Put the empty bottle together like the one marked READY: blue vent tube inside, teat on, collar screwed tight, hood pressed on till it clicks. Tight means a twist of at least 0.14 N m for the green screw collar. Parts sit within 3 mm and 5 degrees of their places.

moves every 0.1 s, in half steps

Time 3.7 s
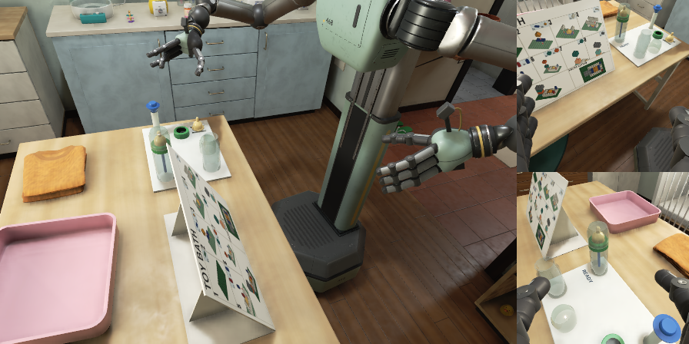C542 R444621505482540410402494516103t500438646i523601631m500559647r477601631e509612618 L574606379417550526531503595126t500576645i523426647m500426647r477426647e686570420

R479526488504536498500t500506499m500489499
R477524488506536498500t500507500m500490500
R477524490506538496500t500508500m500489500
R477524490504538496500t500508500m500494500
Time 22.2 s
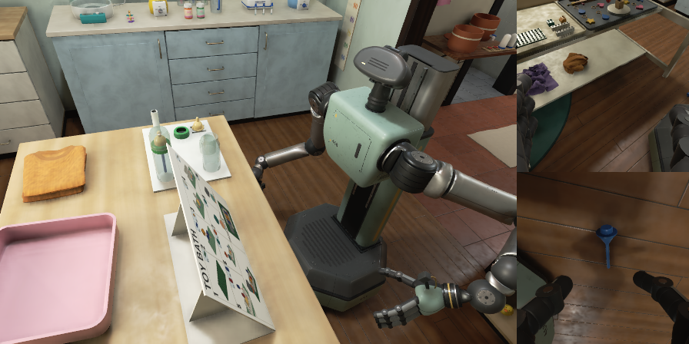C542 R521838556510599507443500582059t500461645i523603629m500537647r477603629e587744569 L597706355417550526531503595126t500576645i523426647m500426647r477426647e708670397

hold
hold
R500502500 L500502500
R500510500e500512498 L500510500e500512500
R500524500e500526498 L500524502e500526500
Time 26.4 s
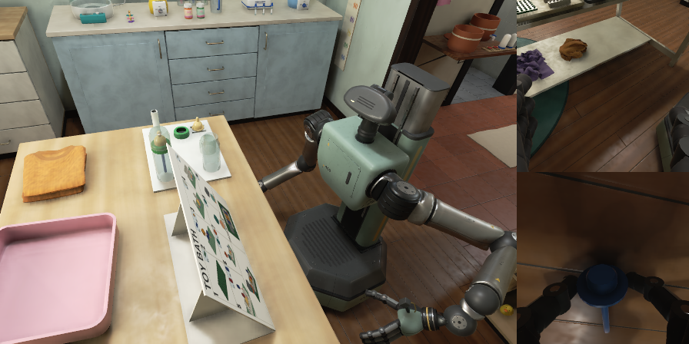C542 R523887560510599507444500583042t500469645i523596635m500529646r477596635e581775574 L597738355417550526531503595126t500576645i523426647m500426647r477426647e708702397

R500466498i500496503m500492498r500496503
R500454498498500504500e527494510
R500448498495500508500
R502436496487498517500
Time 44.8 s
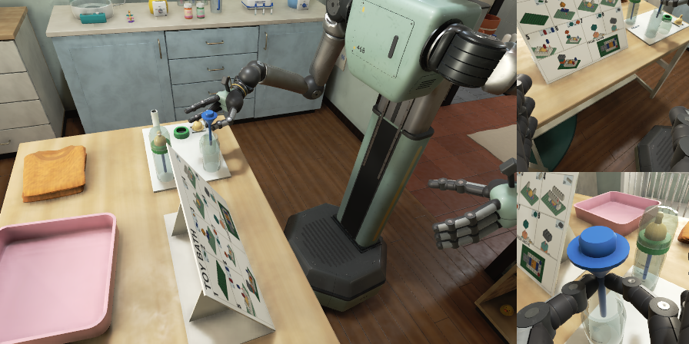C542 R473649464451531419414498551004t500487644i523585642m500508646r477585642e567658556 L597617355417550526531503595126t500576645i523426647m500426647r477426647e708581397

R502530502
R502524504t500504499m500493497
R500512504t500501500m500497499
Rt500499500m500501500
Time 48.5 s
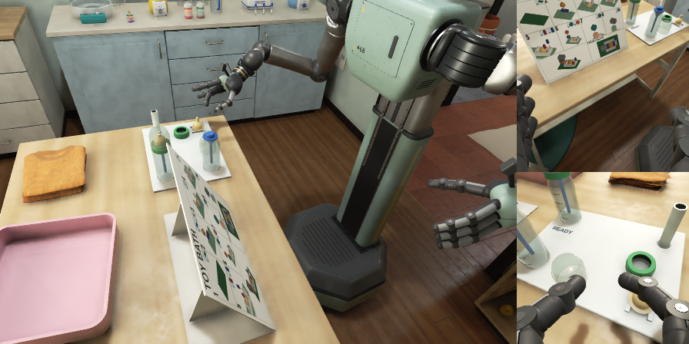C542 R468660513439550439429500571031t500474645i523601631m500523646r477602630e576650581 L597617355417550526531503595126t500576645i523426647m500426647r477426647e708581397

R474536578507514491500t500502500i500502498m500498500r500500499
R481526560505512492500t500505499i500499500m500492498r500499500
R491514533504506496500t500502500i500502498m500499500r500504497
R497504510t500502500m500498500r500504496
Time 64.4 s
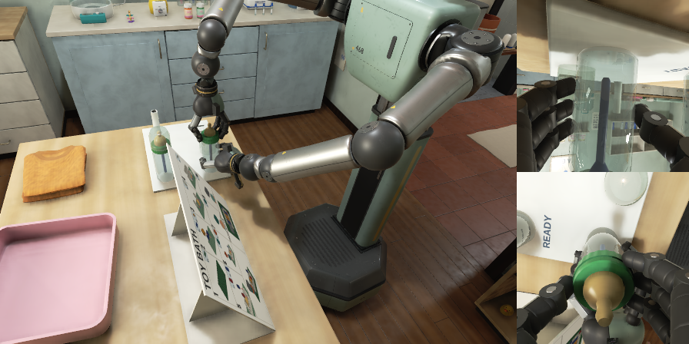C542 R473656459501600500586499551053t500465645i523527646m500535646r477528646e493558526 L472677460443544570422500437053t500536644i523468647m500466647r477467647e567598380

R498504504498616502500e498508502
R500504502498614502500e500502500
R500504504498616502500e498508502
R500504504500616502500e500502498
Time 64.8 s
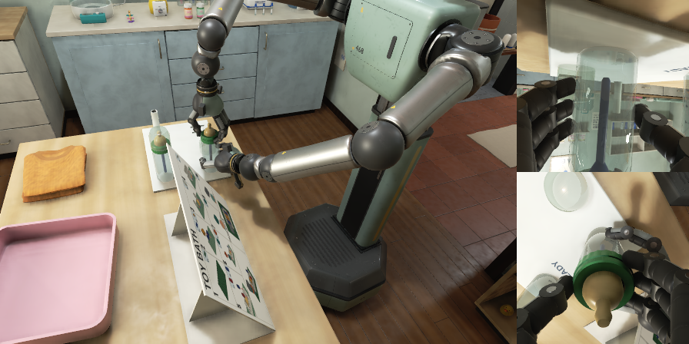C542 R473656460501600500595499468053t500465645i523527646m500535646r477528646e493558527 L472677460443544570422500437053t500536644i523468647m500466647r477467647e567598380

R500504504500616502500e500504496
R502504504500616502500e500502498
R502504504500614502500
R502502504500614502500e500506496
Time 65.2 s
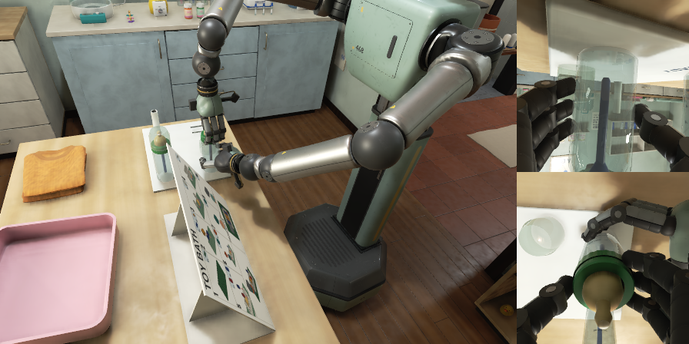C542 R473656460501600499537498407053t500465645i523526646m500535646r477528646e493559528 L472677460443544570422500437053t500536644i523468647m500466647r477467647e567598380

R502502504500616502500e503494488
R502502502502614502500e503496486
R502502502502614502500e501504488
R502502502502616500500t500517497i500494499m500488499r500492499e501506488
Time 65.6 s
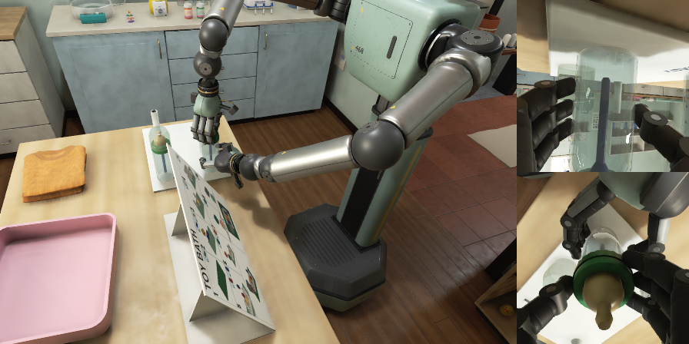C542 R473656460500600499464499407053t500465645i523526646m500535646r477528646e493558528 L472677460443544570422500437053t500536644i523468647m500466647r477467647e567598380

R502502502500618500500t500506499i500498500m500496500r500497500
R502500502500614500500t500500499i500501500m500501500r500501500e501504488
R502500502500596500500t500499500
R502498502502566500500i500501500m500501500r500501500 L502498500
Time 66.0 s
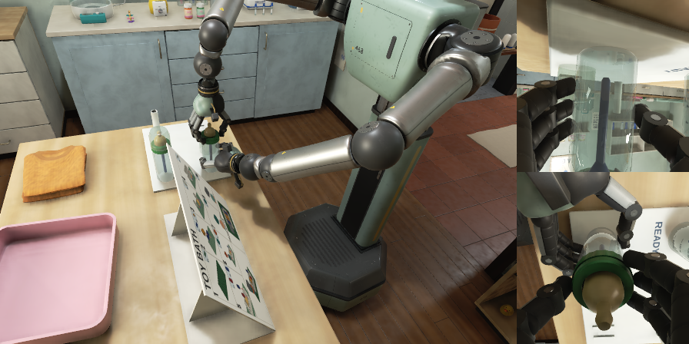C542 R473656460499600500406499467057t500462645i523528646m500537646r477529646e493559528 L472677460443544570422500437053t500536644i523468647m500466647r477467647e567598380

R502498502502514498500i500501500m500501500r500501500
R502496502500460498500t500498500i500503500m500503500r500503500e503488492
R502494502500420500500t500494500i500510500m500506500r500509500
R502494502500398500500t500490500i500517500m500508500r500512500
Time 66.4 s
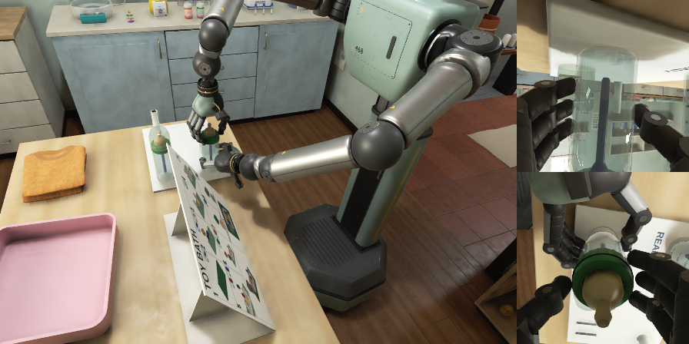C542 R473656460500600500423500436064t500459645i523534646m500541646r477535646e493557527 L472677460443544570423500437053t500536644i523468647m500466647r477467647e567598379

R502498502500388500500t500494500i500513500m500506500
R500498500500386500500t500498500i500506500m500502500r500506500
R500498502500388500500
R500496500500388500500m500498500
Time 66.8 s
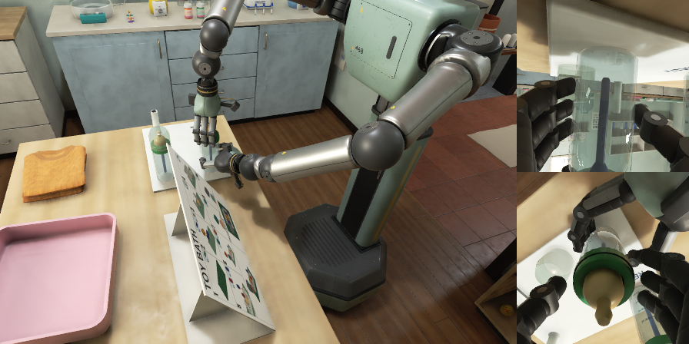C542 R473656460500600500497500400072t500455645i523543646m500544646r477542646e494553526 L472677460443544570423500437053t500536644i523468647m500466647r477467647e567598380

R502498500500386500500e511474481
R502498500500388500500e509480483
R502498502502388502500e501500492
R500498502500388502500
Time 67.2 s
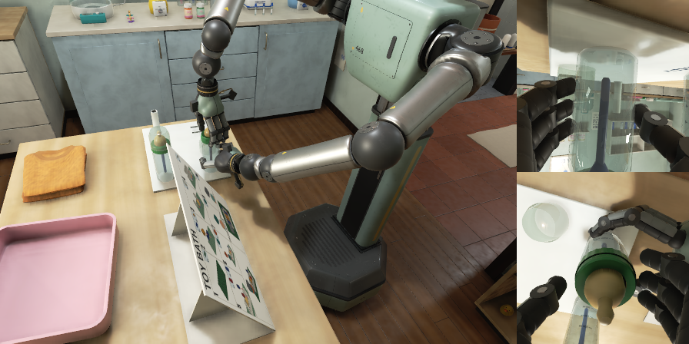C542 R473656460500600500565500424070t500455645i523543646m500543646r477542646e496549524 L472677460443544570423500437053t500536644i523468647m500466647r477467647e567598380

R500498502500386500500e500504494
R500498500502388500500e500508494
R502500500502388500500e499508492
R502498500500388500500e500504494
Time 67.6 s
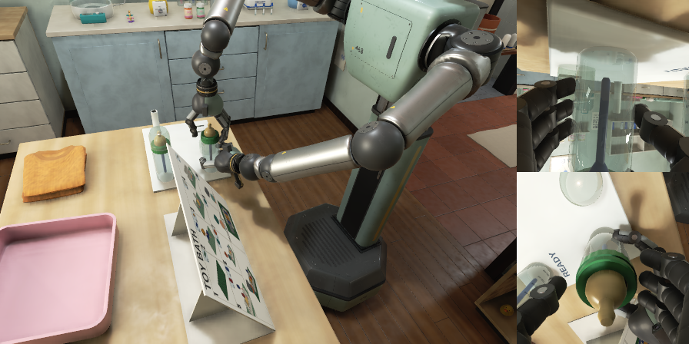C542 R473656460500600500600500509070t500455645i523543646m500543646r477542646e496549524 L472677460443544570423500437053t500536644i523468647m500466647r477467647e567598379

R502498500500386500500e500504494
R502498500500388500500e501502492
R504498500500388500500e500504494
R504498500500388502500
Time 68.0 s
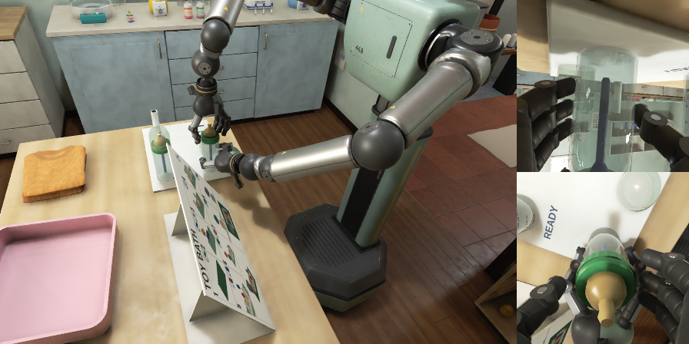C542 R473656459500600500560500580070t500455645i523543646m500543646r477542646e496549524 L472677460443544570423500437053t500536644i523468647m500466647r477467647e567598380

R504500500500386502500e500504496
R502498500500384500500
R502498500502386500500e501504492
R502496500502390502500e498510496
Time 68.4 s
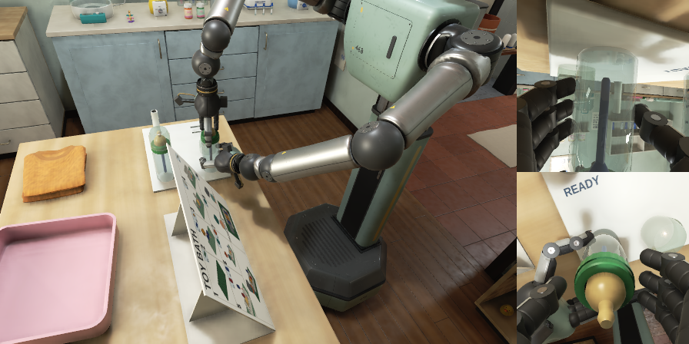C542 R473656459500600500479500598070t500455645i523543646m500543646r477542646e496548524 L472677460443544570422500437053t500536644i523468647m500466647r477467647e567598380

R504498502500388500500
R504498502500386500500e500504496
R504498502500386500500
R504500502500392500500t500502500i500498500m500498500r500498500
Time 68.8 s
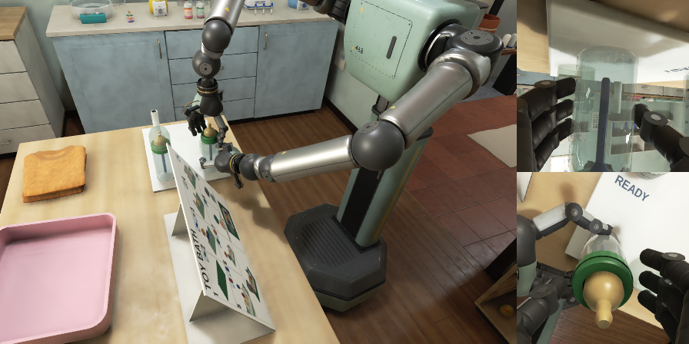C542 R473656460500600500413500549070t500455645i523543646m500543646r477542646e496548524 L472677460443544570423500437053t500536644i523468647m500466647r477467647e567598380

R502498500500408500500t500505500i500494500m500495500r500494500
R504496500502432500500t500508500i500491500m500491500r500491500
R502496502500462500500t500511500i500489500m500489500r500489500
R502498502500486500500t500512500i500489500m500489500r500490500
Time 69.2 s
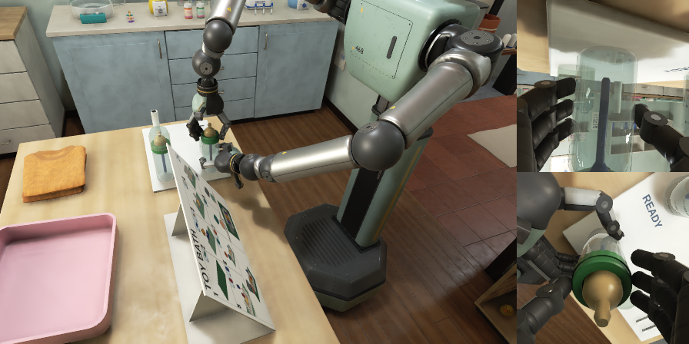C542 R473656459501600500400501510056t500461645i523535646m500535646r477534646e498544522 L472677460443544570423500437053t500536644i523468647m500466647r477467647e567598380

Rt500504499i500499500m500499500r500499500
Rt500511498i500498500m500494499r500498500
R502500502500506502500t500519495i500495499m500489498r500494499
R502502500500526502500t500520495i500493499m500487498
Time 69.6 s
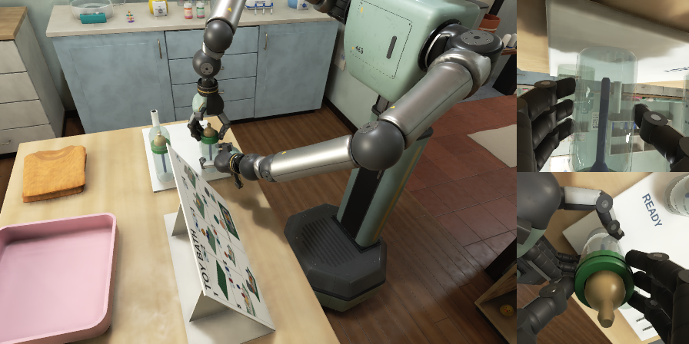C542 R473656459500600500401500510054t500465645i523530646m500536647r477530646e498544522 L472677460443544570423500437053t500536644i523468647m500466647r477467647e567598380

R500504500500552500500t500522494i500491498m500482497r500489498
R500506502498582500500
R500506502498604500500
R500504502500610500500
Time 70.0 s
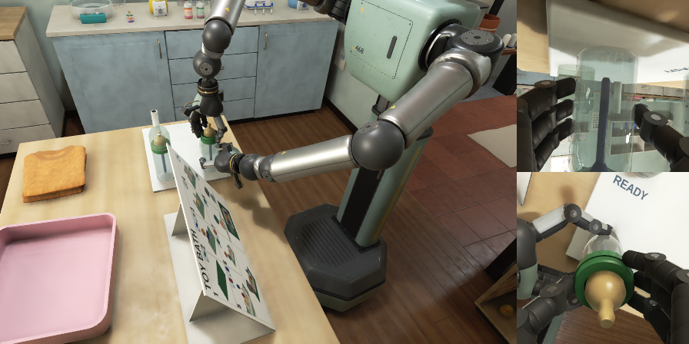C542 R473656459500600500428500569053t500466644i523527646m500536647r477529646e496549524 L472677460443544570423500437053t500536644i523468647m500466647r477467647e567598380

R500506502500614500500
R500506502498614500500
R500506502498614500500
R500506504500616500500
